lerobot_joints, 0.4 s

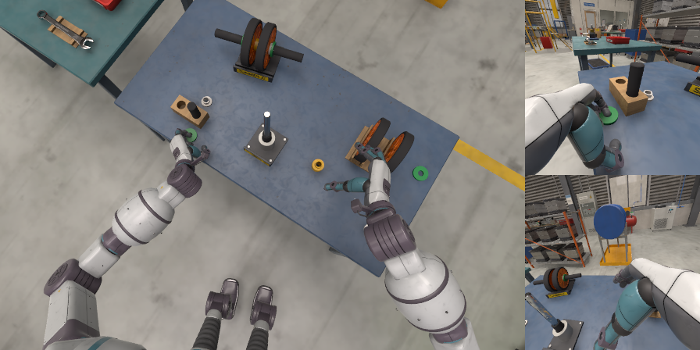R joints 38 55 -20 134 -145 73 -90, 628 -216 309, 29 55 -78, 88 -47 0, 119, tips 21 -14 152, 30 130 154, 6 130 155. L joints 29 38 -32 108 -7 -73 115, 688 288 7, 48 -23 -85, -46 -89 -2, 34, tips 23 -21 138, 23 -98 141, 8 -54 93. Torso joints 504. Camera 408 -39 1154, 18 5 -98, 21 -98 -1
{"right_j1.pos": 38.1, "right_j2.pos": 54.6, "right_j3.pos": -19.8, "right_j4.pos": 134.3, "right_j5.pos": -144.9, "right_j6.pos": 73.1, "right_j7.pos": -89.8, "right_grip.pos": 100, "right_thumb_x.pos": 21.4, "right_thumb_y.pos": -13.6, "right_thumb_z.pos": 151.9, "right_index_x.pos": 29.9, "right_index_y.pos": 129.6, "right_index_z.pos": 153.6, "right_middle_x.pos": 5.8, "right_middle_y.pos": 130.3, "right_middle_z.pos": 154.5, "left_j1.pos": 29.1, "left_j2.pos": 37.9, "left_j3.pos": -32.4, "left_j4.pos": 107.7, "left_j5.pos": -7.5, "left_j6.pos": -73.2, "left_j7.pos": 114.8, "left_grip.pos": 29, "left_thumb_x.pos": 23.2, "left_thumb_y.pos": -21.2, "left_thumb_z.pos": 138.2, "left_index_x.pos": 23.3, "left_index_y.pos": -97.6, "left_index_z.pos": 141.2, "left_middle_x.pos": 8.3, "left_middle_y.pos": -54.2, "left_middle_z.pos": 93.2, "t1.pos": 504.3}

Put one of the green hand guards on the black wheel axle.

{"right_j1.pos": 38.2, "right_j2.pos": 54.7, "right_j3.pos": -19.8, "right_j4.pos": 134.3, "right_j5.pos": -144.8, "right_j6.pos": 73.1, "right_j7.pos": -89.9, "right_grip.pos": 100, "right_thumb_x.pos": 21.2, "right_thumb_y.pos": -13.5, "right_thumb_z.pos": 151.9, "right_index_x.pos": 30.0, "right_index_y.pos": 129.5, "right_index_z.pos": 153.6, "right_middle_x.pos": 5.7, "right_middle_y.pos": 130.2, "right_middle_z.pos": 154.5, "left_j1.pos": 26.1, "left_j2.pos": 41.7, "left_j3.pos": -30.4, "left_j4.pos": 113.5, "left_j5.pos": -5.1, "left_j6.pos": -75.3, "left_j7.pos": 115.2, "left_grip.pos": 30, "left_thumb_x.pos": 22.3, "left_thumb_y.pos": -21.1, "left_thumb_z.pos": 138.6, "left_index_x.pos": 22.4, "left_index_y.pos": -97.1, "left_index_z.pos": 140.3, "left_middle_x.pos": 8.3, "left_middle_y.pos": -54.3, "left_middle_z.pos": 93.3, "t1.pos": 504.1}
